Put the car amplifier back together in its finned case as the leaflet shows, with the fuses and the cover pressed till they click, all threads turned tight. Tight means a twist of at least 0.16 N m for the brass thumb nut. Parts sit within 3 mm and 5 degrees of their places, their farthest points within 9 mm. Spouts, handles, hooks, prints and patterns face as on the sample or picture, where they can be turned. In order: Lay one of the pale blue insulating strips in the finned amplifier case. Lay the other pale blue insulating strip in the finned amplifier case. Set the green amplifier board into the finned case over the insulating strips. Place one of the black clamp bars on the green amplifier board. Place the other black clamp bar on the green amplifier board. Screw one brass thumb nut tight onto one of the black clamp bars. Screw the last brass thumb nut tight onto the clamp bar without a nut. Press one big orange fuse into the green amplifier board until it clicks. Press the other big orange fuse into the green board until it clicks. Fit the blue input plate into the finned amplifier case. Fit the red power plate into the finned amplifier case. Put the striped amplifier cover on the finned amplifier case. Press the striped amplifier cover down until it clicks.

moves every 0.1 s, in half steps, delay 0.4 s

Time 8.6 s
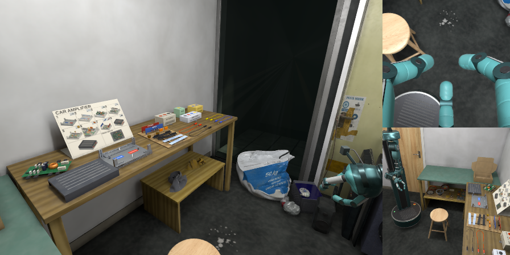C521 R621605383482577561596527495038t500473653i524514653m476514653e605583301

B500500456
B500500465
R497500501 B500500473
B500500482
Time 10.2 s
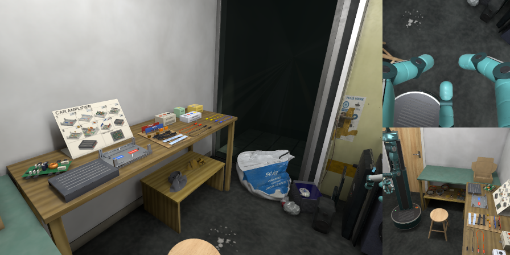C521 R654605384501577564590527467038t500473653i524514653m476514653e614583311

B562500500
B565500500
B567500500
B569500500
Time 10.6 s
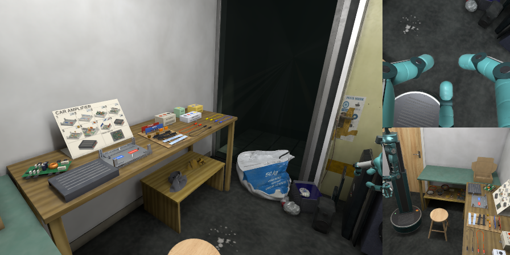C521 R661605407501577564590527467038t500473653i524514653m476514653e621583338

B571500500
B572500500
B573500500
B573500500
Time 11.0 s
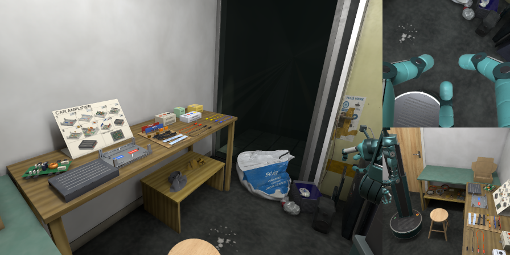C521 R667605432501577564590527467038t500473653i524514653m476514653e627583359

B572500500
B570500500
B569500500
B566500500
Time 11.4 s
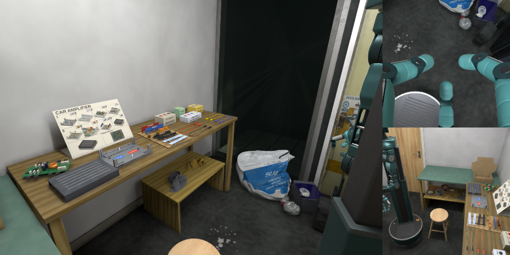C521 R676605462501577564590527467038t500473653i524514653m476514653e636583389

B563500500
B560500501
B556500501
B551500500
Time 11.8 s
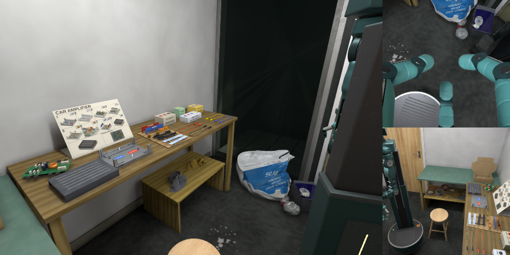C521 R685605492501577564590527467038t500473653i524514653m476514653e644583419

B546500500
B541500500
B536500500
B530500500
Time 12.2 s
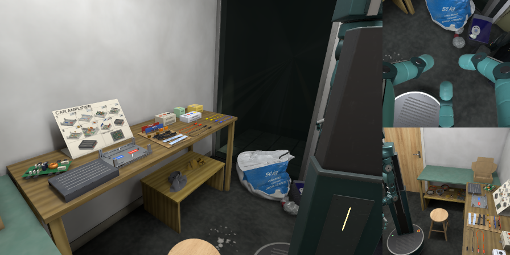C521 R692605518501577564590527467038t500473653i524514653m476514653e651583444

B524500500
B517500500
B511500500
hold
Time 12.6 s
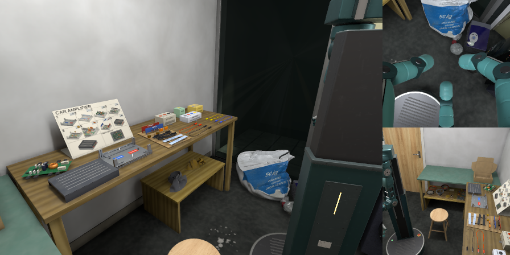C521 R697605536501577564590527467038t500473653i524514653m476514653e656583462

B501500504
B500500511
B500500520
R498500503 B500500529
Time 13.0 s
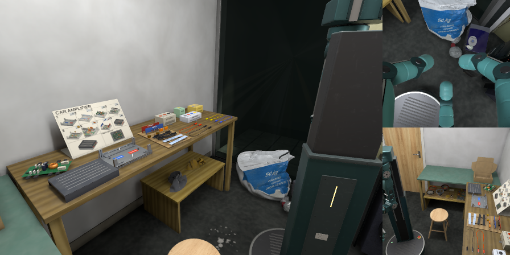C521 R699605544501577564590527467038t500473653i524514653m476514653e658583470

B500500538
B500500545
B500500552
B500500558
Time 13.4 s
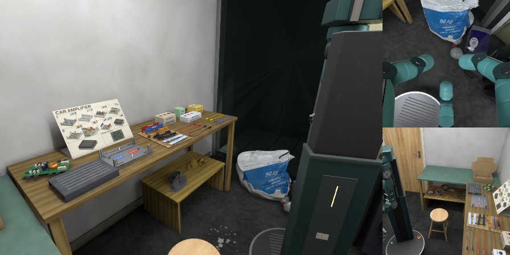C521 R696605545499577564591527469038t500473653i524514653m476514653e658583470

B500500564
B500500569
B500500573
B500500577
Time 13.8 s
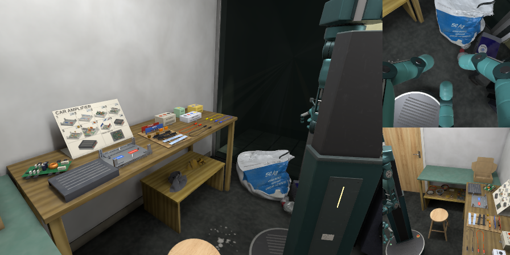C521 R683605550490577563595527482038t500473653i524514653m476514653e655583471

R498500499 B500500580
B500500582
B500500582
B500500581
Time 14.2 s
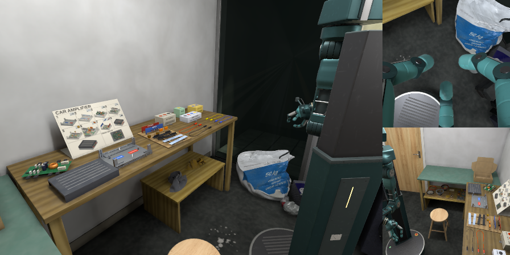C521 R662605554477577560596527502038t500473653i524514653m476514653e651583471

B500500581
B500500579
B500500575
B500500571
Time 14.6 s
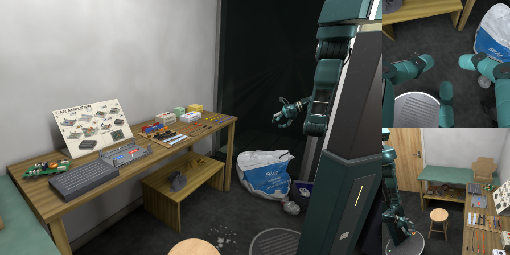C521 R636605553464577553593527525038t500473653i524514653m476514653e646583470

B500500567
B500500561
B500500555
B500500548
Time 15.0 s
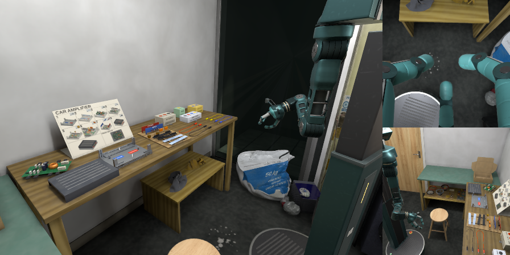C521 R612605547452577543584527546038t500473653i524514653m476514653e641583468

B500500540
R502500501 B500500532
B500500524
B500500516
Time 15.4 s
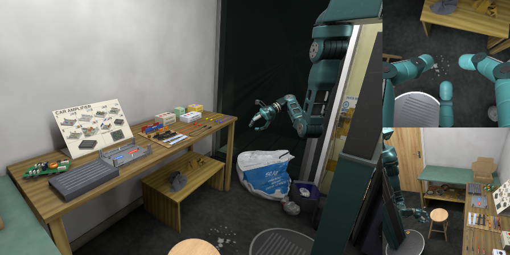C521 R594605537445577533574527561038t500473653i524514653m476514653e638583466

R502500501
hold
hold
hold
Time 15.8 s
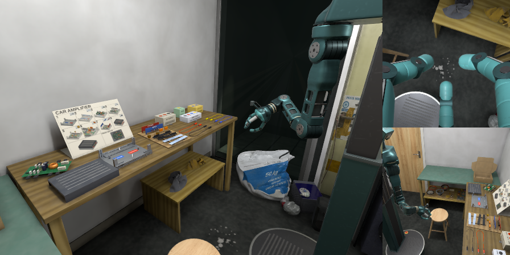C521 R586605531442577527567527569038t500473653i524514653m476514653e636583464

hold
hold
B503500500
B510500499
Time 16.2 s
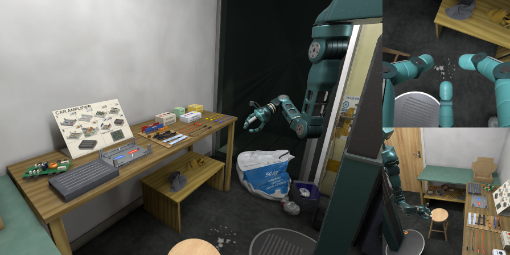C521 R585605530441577526566527570038t500473653i524514653m476514653e636583464

B519500498
B527500496
B535500495
B542500494
B548500493
